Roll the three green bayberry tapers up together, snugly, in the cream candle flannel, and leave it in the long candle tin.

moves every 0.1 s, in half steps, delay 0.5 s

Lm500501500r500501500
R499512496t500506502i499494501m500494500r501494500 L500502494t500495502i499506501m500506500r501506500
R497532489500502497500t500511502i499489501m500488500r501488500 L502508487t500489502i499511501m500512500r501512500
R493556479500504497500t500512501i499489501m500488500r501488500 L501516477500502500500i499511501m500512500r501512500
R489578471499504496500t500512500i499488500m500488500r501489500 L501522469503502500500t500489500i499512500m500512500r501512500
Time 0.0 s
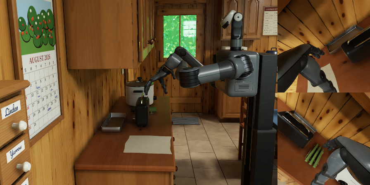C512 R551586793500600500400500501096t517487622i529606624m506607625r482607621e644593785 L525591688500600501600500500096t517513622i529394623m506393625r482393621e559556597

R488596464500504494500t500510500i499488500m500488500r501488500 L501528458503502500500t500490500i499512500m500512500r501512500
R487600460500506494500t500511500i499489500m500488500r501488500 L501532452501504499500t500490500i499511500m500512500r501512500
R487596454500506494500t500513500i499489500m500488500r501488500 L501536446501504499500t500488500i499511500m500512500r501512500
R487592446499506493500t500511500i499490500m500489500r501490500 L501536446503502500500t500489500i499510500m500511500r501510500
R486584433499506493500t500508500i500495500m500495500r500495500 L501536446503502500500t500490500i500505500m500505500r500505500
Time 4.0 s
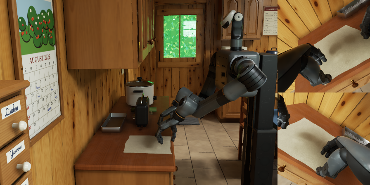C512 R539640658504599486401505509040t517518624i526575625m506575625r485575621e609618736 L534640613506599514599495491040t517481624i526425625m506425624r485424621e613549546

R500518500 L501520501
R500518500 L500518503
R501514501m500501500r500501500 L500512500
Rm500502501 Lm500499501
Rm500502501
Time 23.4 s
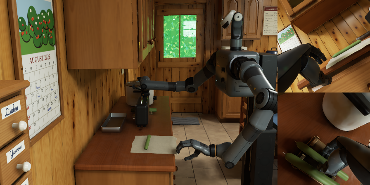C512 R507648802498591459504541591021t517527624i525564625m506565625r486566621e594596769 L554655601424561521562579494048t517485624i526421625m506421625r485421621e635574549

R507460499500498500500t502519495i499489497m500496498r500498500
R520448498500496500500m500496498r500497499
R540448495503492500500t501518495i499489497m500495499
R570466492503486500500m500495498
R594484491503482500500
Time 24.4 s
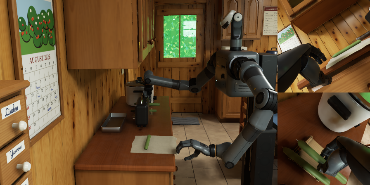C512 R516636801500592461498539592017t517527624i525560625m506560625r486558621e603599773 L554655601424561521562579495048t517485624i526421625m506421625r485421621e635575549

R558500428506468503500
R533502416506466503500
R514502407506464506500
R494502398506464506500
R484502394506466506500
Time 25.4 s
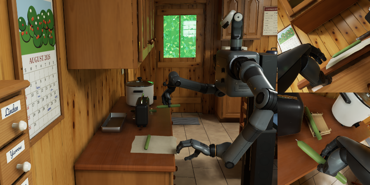C512 R551635773512596476449527582017t517526624i525560625m506560624r486558621e646606772 L554655601424561521562579494048t517485624i526421625m506421625r485421621e635575549

R480504395504468504500
R480502395506468506500r500498499
R478504393504468507500
R480504392504468507500
R478502393506468506500
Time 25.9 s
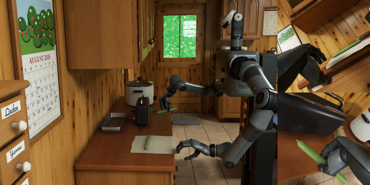C512 R546636744512598486426519564017t517526624i525560625m506560625r486558621e639607772 L554655601424561521562579494048t517485624i526421625m506421625r485421621e635575549

R478502393504474507500e439510465
R477504395501480510500e442508459
R477504395501484510500
R477504395501488510500
R477504395501488513500
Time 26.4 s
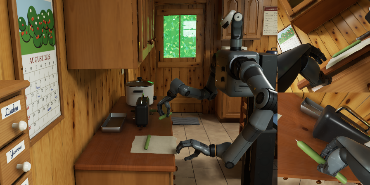C512 R540637716510599494409512540017t517526624i525560625m506560625r486559621e624611766 L554655601424561521562579494048t517485624i526421625m506421625r485421621e635574549

R476504396501488513500
R476504396500488511500e452496438
R476504396501488510500e452490438
R474506398501488510500e456488434
R474508398500490511500e463486430
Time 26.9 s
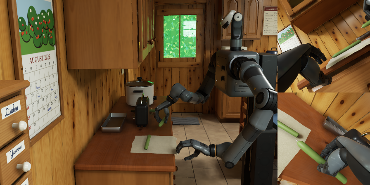C512 R533638687503600499403503523017t517526624i525560625m506560625r486559621e608614753 L554655602424561521562579494048t517485624i526421625m506421625r485421621e635574549

R475516402500492508500e469484430
R478522410500494506500e475482430
R482524432
R486522453
R491514479
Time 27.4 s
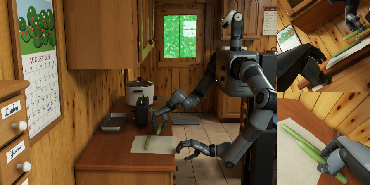C512 R526639659493600501401492512017t517526624i525560625m506560625r486559621e596612735 L554655601424561521562579494048t517485624i526421625m506421625r485421621e635574549

hold
hold
hold
R499512501503500500500
R497524500508500500500
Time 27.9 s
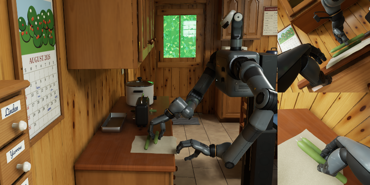C512 R520644638488599502401488507017t517526624i525560625m506560625r486559621e590608718 L554655601424561521562579495048t517485624i526421625m506421625r485421621e635574549

R497526500
R497520500t500513497i499491497m500498499r500498499
R499512501t500504499i500497499m500499500r500499500
Rt500499500i500501500m500501500r500501500
Ri500501500m500501500r500501500
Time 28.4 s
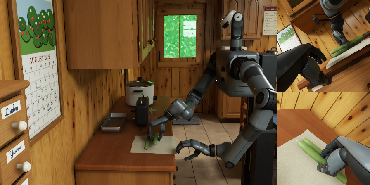C512 R520646637488599502401488507017t517526624i525560625m506560625r486559621e590608717 L554655601424561521562579494048t517485624i526421625m506421625r485421621e635574549

Rt500498500i500501500m500502500r500502500
Rt500497500i500502500m500502500r500502500
Rt500494500i501507499m500507499r499506500
Rt501494500i501509499m500508499r499508500
Rt501494500i501506499
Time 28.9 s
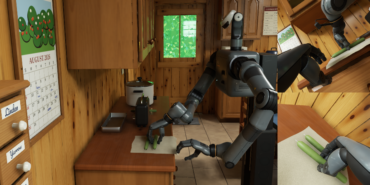C512 R519650637488599505401487507019t516526624i525561625m506561625r486559621e590607715 L554654602424561521562579494048t517485624i526421625m506421625r485421621e635574549

Rt501494500i500502500m500502500
Ri500499500
Rt500495501m500499501
hold
hold
